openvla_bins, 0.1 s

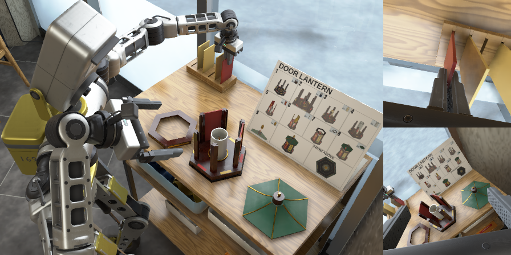R -55 2 792, 76 -2 65, 39 82 -43, 110. L 153 -278 1589, 7 58 81, -71 -54 45, 3. Base. Camera 1133, -1 -67 -74

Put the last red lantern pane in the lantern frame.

128 128 128 128 128 128 255 128 128 128 128 128 128 0 128 128 128
